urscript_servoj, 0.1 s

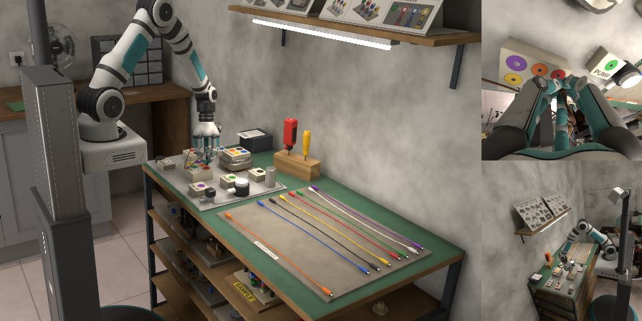R joints -19 36 113 -17 44 149, 484 92 92, -13 -26 -96, -43 -86 29, 6, tips 0 -9 146, 9 -3 146, 7 9 147, -7 9 147, -10 -3 147. Torso joints 750. Base. Camera -352 -1459 817, 50 78 -38, 85 -53 2
servoj([-0.3320, 0.6268, 1.9736, -0.2989, 0.7750, 2.6034])
rq_move(246)
set_thumb([0.000, -0.009, 0.146])
set_index([0.009, -0.003, 0.146])
set_middle([0.007, 0.009, 0.147])
set_ring([-0.007, 0.009, 0.147])
set_little([-0.010, -0.003, 0.147])
set_torso([0.750])
set_base([0.000, 0.000, 0.0000])

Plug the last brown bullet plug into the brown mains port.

servoj([-0.3494, 0.6024, 1.9455, -0.2847, 0.8268, 2.5825])
rq_move(207)
set_thumb([0.000, 0.015, 0.129])
set_index([-0.023, 0.007, 0.117])
set_middle([-0.016, -0.020, 0.118])
set_ring([0.015, -0.021, 0.117])
set_little([0.025, 0.008, 0.117])
set_base([0.000, 0.000, 0.0002])
